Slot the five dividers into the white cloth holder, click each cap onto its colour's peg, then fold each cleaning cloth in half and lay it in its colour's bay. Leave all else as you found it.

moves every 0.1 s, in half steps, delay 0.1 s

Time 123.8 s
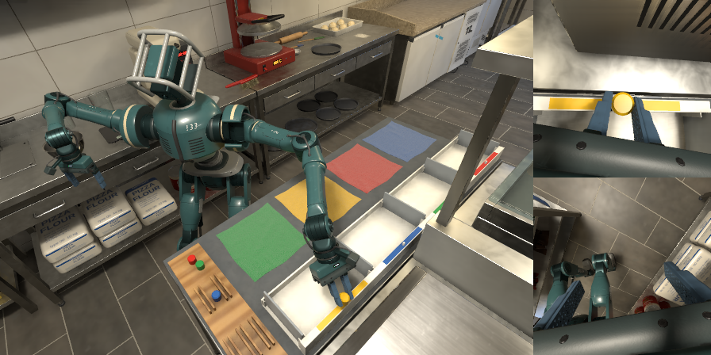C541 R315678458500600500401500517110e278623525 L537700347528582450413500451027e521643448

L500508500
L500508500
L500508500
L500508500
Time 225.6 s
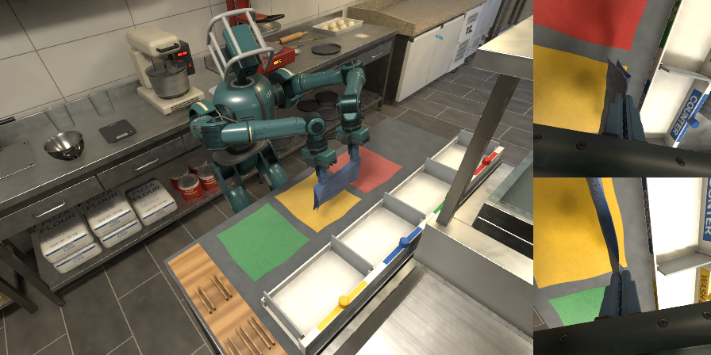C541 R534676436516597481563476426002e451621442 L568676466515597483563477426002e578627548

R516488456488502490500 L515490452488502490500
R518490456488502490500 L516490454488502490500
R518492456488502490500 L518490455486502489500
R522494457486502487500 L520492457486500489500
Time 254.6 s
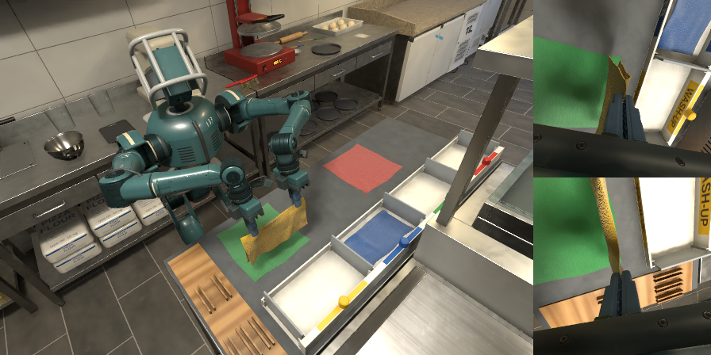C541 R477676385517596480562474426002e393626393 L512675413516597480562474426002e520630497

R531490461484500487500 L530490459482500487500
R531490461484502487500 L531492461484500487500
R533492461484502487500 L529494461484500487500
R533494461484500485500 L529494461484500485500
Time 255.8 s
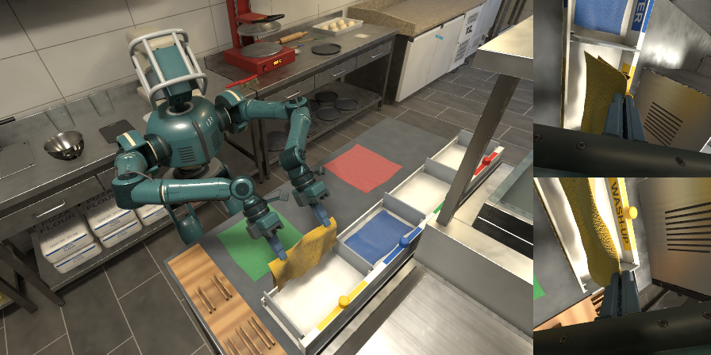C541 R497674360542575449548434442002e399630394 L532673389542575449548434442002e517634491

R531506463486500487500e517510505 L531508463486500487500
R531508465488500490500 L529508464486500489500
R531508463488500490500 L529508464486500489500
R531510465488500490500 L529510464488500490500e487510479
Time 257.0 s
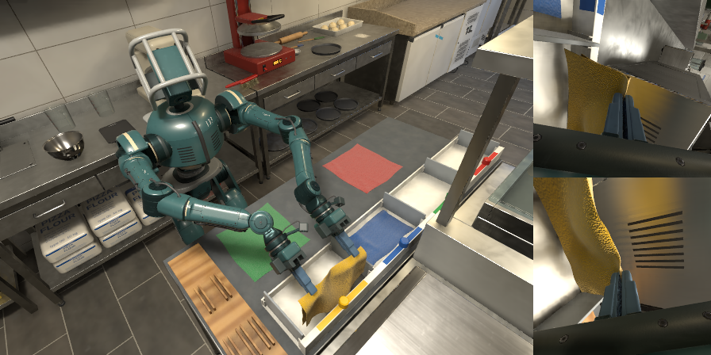C541 R514684340554551434533414460002e413644399 L548683369554552434533414460002e509647479

R508522489 L508522489
R505512495 L503512494
hold
hold
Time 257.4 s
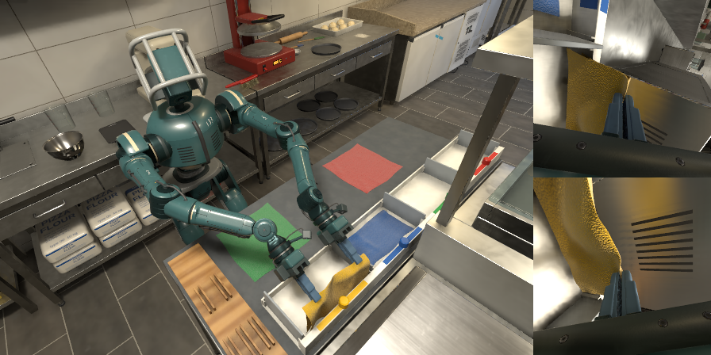C541 R515687339555550433532414461002e415647400 L549686367555550433532414461002e508650478

hold
hold
hold
hold
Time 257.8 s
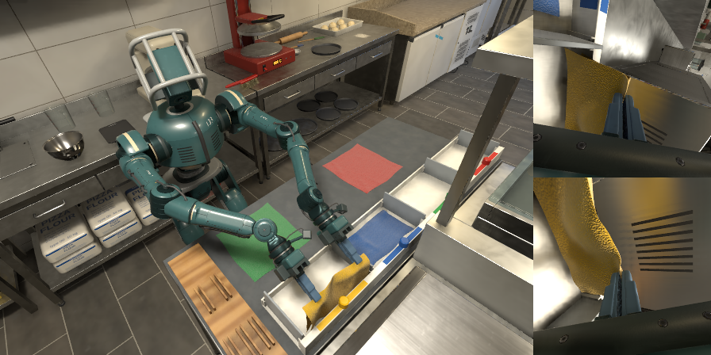C541 R515687339555550433532414461002e415647400 L549686367555550433532414461002e508650478

hold
hold
hold
hold
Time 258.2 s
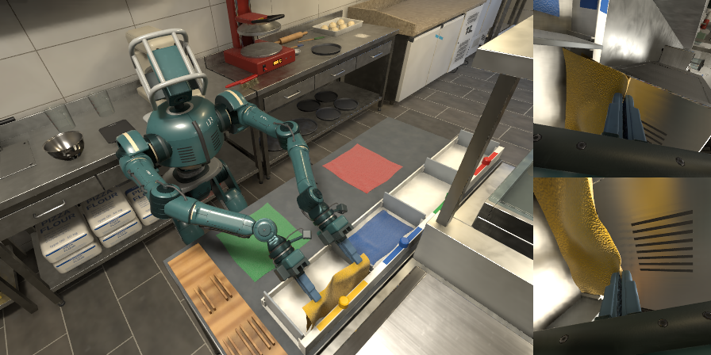C541 R515687339555550433532414461002e415647400 L549686367555550433532414461002e508650478

hold
R500502500 L500502500
R500506500 L500506500
R500512500 L500512500
R500518500 L500518500
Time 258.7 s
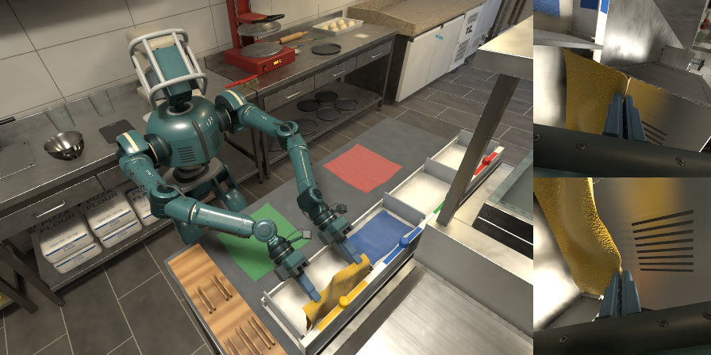C541 R515688339555550433532414461002e415647400 L549687368555550433532414461002e508650478

R498522502 L498522502
R495522507504500503500 L493524507504500503500
R490520512509500508500 L490522512509500508500
R485518516512500510500 L487518518512498510500
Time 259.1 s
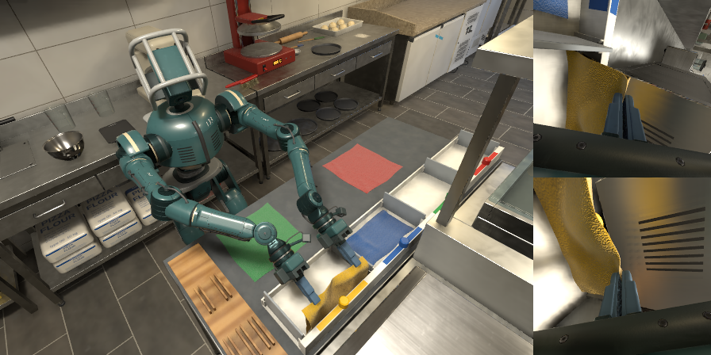C541 R514692340554552434533415460002e415649400 L548692368554552434533415460002e508652478

R485518518514500511500 L484516520514500511500
R485520518514500511500 L485518518514500511500
R485520518512500510500 L487520518512500510500
R485520518512500510500 L485522518512500510500
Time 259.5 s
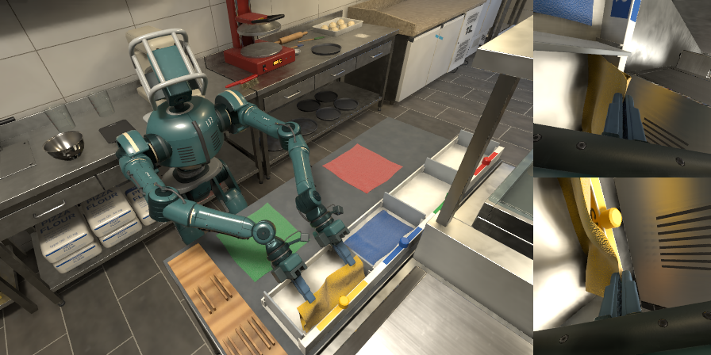C541 R511696343550562439539422452002e413648399 L546695372550562440540422452002e509652479

R487520518512500510500 L485520518512500510500
R487522518512500510500 L487520516512500510500
R487522518512498510500e498496500 L487522516512500510500
R487520518512498510500 L487522516513500508500
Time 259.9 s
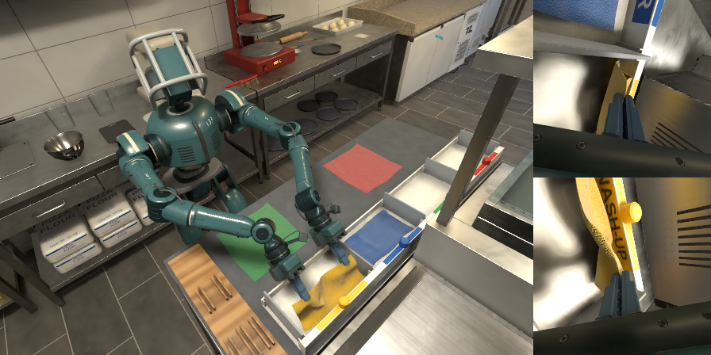C541 R508701347545571445545429445002e413648398 L542700376545571445545429446002e509652480

R485520516510500510500 L487520518513500508500
R485522516510500510500 L487520518510500510500
R485522516512500510500 L487522516510500510500
R487520516512500510500 L487522516512500510500
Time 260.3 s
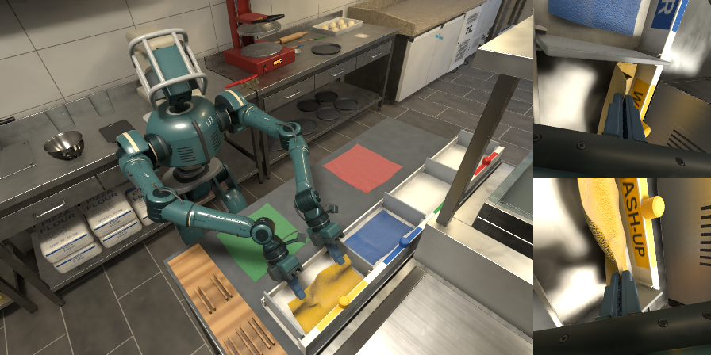C541 R505705351540578452550437440002e412649398 L540704379540578451550437440002e510653480

R487522516512500510500 L485522516512500510500
R487522516512500510500 L487522518512500510500
R487522518511500508500 L487522518513500508500
R487520518511500508500 L487520516513500508500
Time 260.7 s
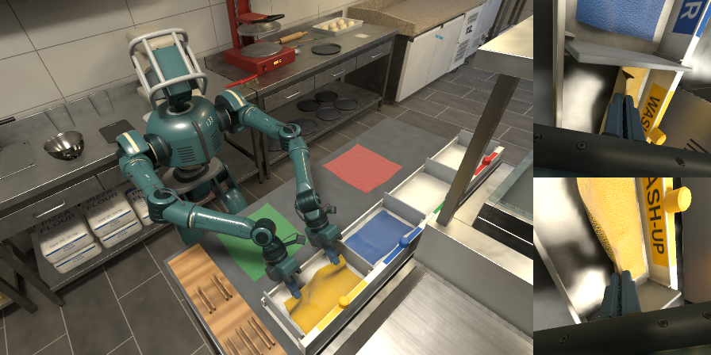C541 R502709354534584459554446435002e413650399 L537709383534584459554447435002e509654479

R487520516512500510500 L485520516510500510500
R487520516512500510500 L487520516510500510500
R489520516510500510500 L489520516513500508500
R487518516512500510500 L487518514513500508500
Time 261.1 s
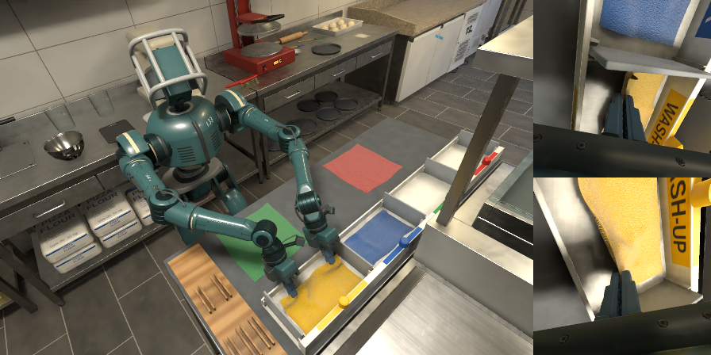C541 R499713358528590466557456431002e414652399 L534713386528590466557456431002e508655478

R487514514512500510500 L487514514512500510500
R490508510512500510500 L492510513512500510500
R494506509509500508500 L492506509511500508500
R497504506505500505500 L495502505
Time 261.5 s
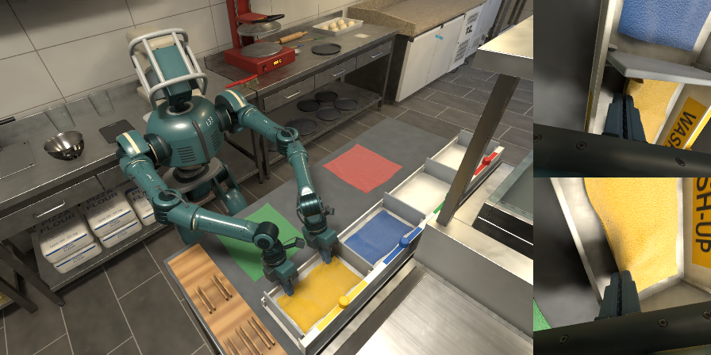C541 R497716360522594474560466427002e416653401 L532715389522594474560466428002e505656476

R498502502502500500514 L500500502502500502514
hold
R500500500500500500500
hold
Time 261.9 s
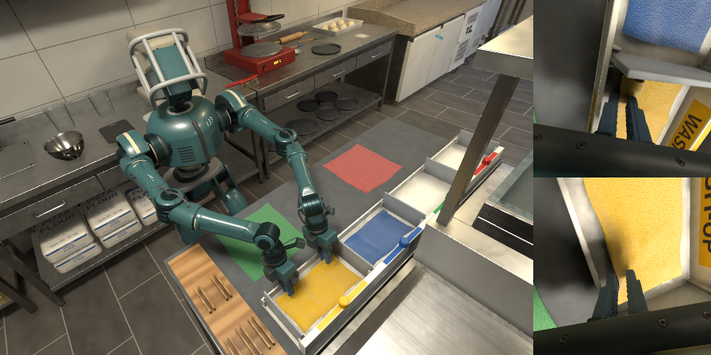C541 R497716361521595475560467427016e416653401 L531716389520595475561468427016e505656476

R500500500
hold
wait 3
R500500498
hold
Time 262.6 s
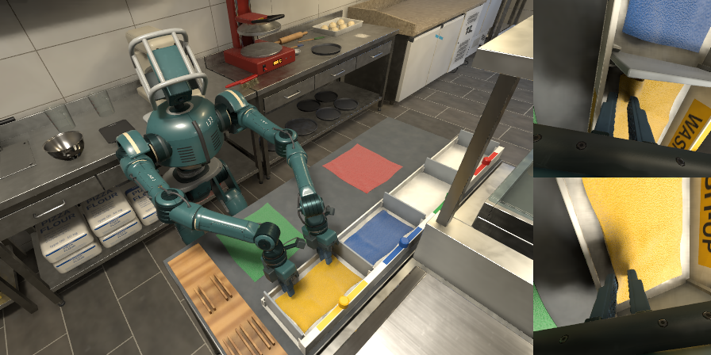C541 R497716360521595475560468427016e417653402 L531716389520595475561468427016e505656476

hold
hold
R497486504 L497486504
R493470507 L495470507
R488452510 L492452511
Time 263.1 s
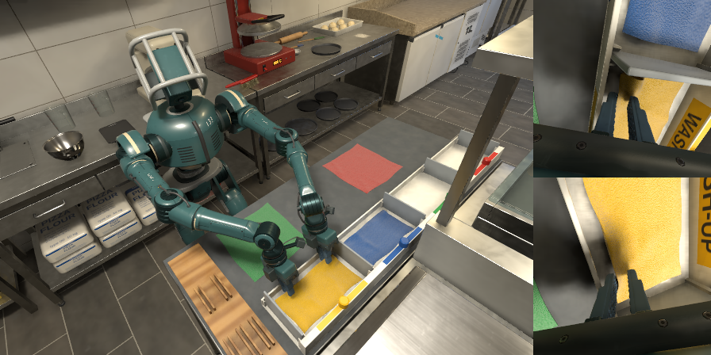C541 R496714361521595475560468427016e415651400 L531713390520595475560468427016e506655477

R487444514 L489444516
R482442519502500502500 L484440522502500500500
R479444525503500505500 L481444527504500503500
R474446530503500505500 L477446528506500503500e518464524
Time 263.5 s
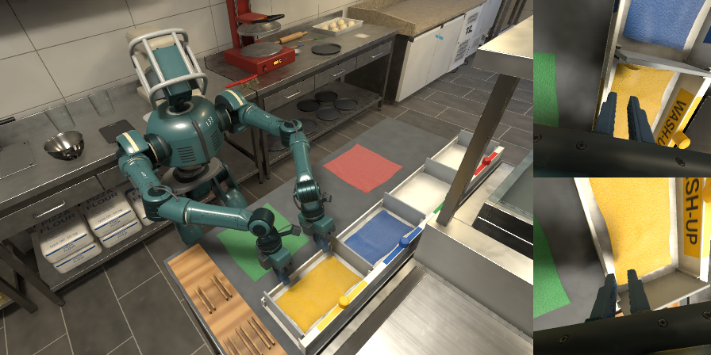C541 R493702365520595476561469427016e410644397 L528701394520595476561469427016e512648482

R472452532505500505524 L474450532505500505524e518464524
R467462537507500505500 L469462537507500505500
R464474542507500507500 L468476543507500505500
R459486548509500508500 L463488548509500508500
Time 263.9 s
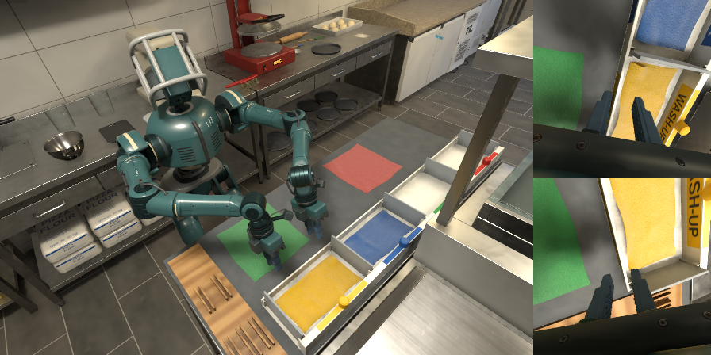C541 R487693372517597480562474426034e404638394 L521693401517597480562474426038e516642487

R456498551511500508500 L460496552511500508500
R456502551511500508500 L458500553511500508500
R456502551510500510500 L456502553511500508500
R456500553510500510500e475490491 L458502555511500508500
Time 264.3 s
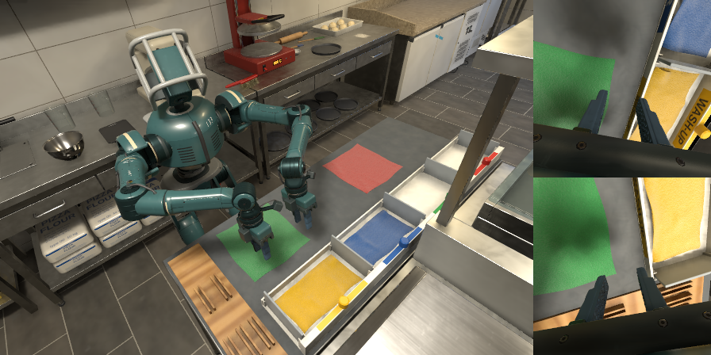C541 R478693383511598487563483424040e397637391 L513692412511598486563482424040e520641493

R456500553511500508500e473490491 L456502553510502510500
R454502553509502508500e473488493 L458502553510500510500
R454502553509500508500e477492494 L458502553511500508500
R456502553510500510500e479498494 L458502555511500508500
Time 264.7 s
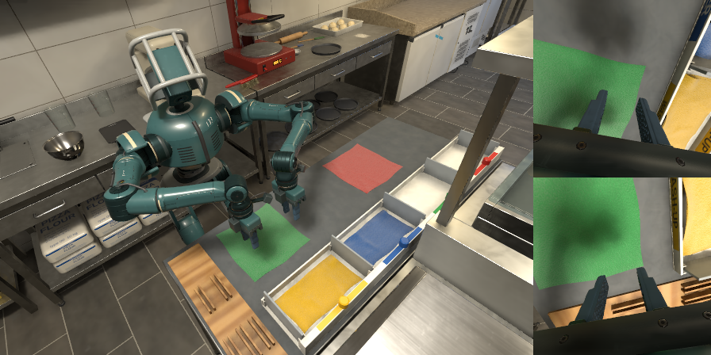C541 R469693395506600493563491423040e391635390 L503693423505600493563492423040e523641498

R458500551510500510500 L458500551511500508500
R464500542509500508500 L464502544509500508500
R472500532507500505500 L474500534507500505500
R485500518 L486502520
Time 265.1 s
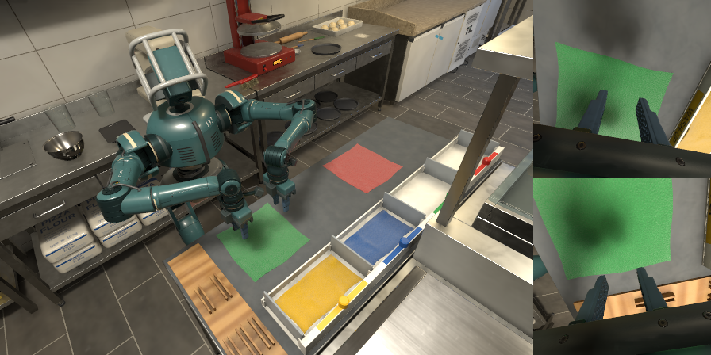C541 R461693403501600499563499423040e388635389 L496693432501600499564499423040e525641502

hold
L500500500
hold
R500500500
hold
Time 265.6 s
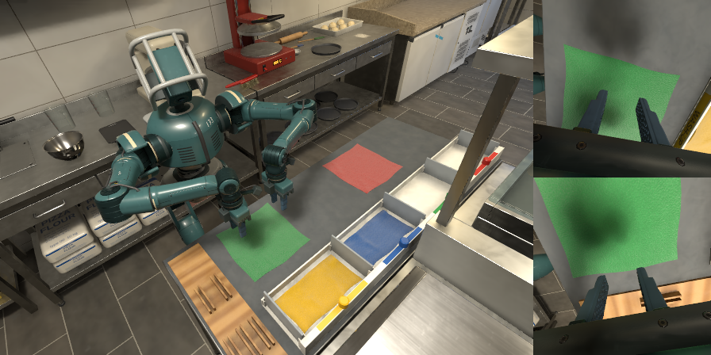C541 R461693404500600500564500423040e388635388 L495693433500600500564500423040e525641502

R500506500 L500506500
R500516502 L500518500
R498530502 L500530500
R498542502 L500540500
R498550502 L500548500
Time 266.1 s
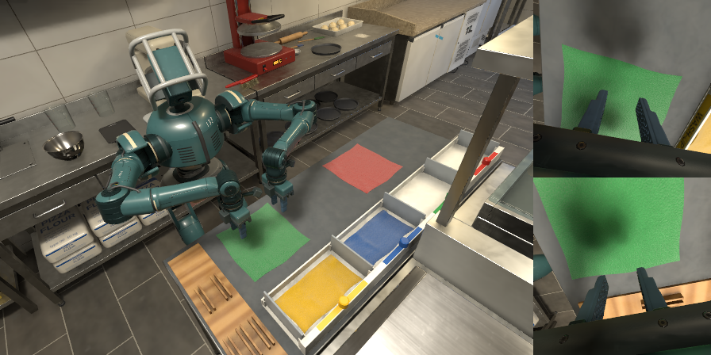C541 R460697405500600500564500423040e388637388 L495697433500600500564500423040e525644502

R498552502 L498552502
R497552504 L498550500
R500550502 L498548500
R500550502 L500548500
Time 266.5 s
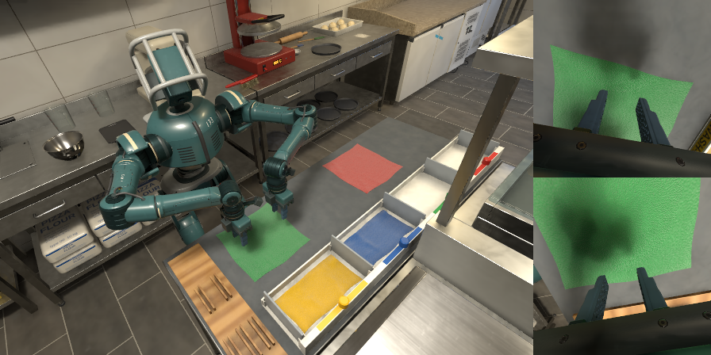C541 R460708405500600500564500423040e388642387 L495708433500600500564500423040e525649501

R500550500 L500550500
R500546500 L500544500500500502500
R500536500 L500536500
R500522500 L500522500500500500500e498506498
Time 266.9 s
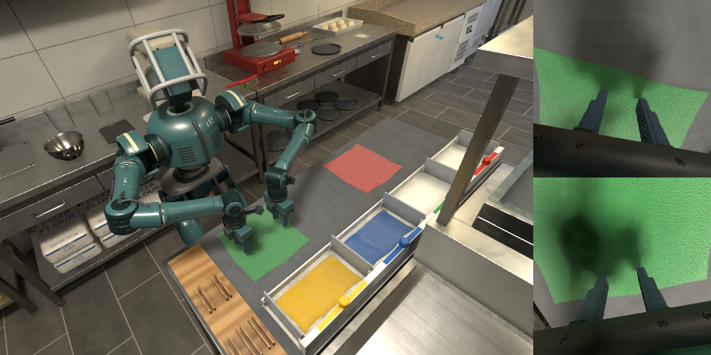C541 R460718405500600500564500423040e389647387 L495717433499600500564500423040e525653501

R500510500 L500510500e500498500
Le500498500
hold
R502498500
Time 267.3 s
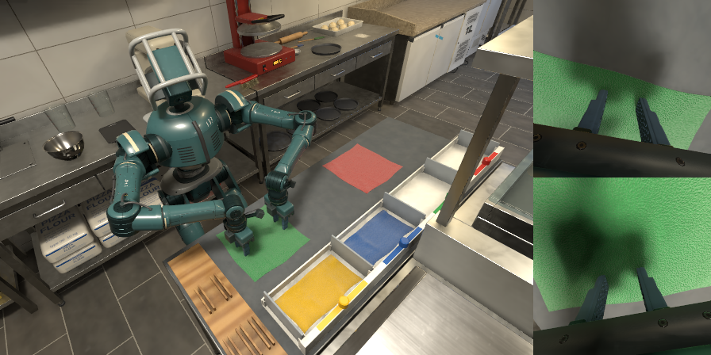C541 R460720405500600500564500423040e389647387 L495719433500600500564500423040e525653501

L500502500
R500504500 L500506500
R500506500 L500508500
R500508500 L500506500
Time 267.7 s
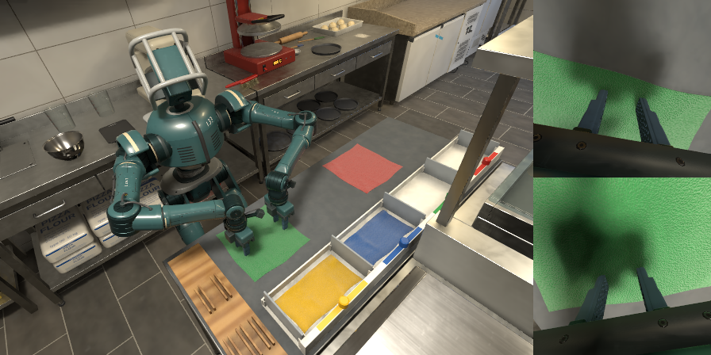C541 R460721405500600500564500423040e390648387 L495720433500600500564500423040e525654501

R500508500 L500506500
R500508500 L500508500
hold
hold
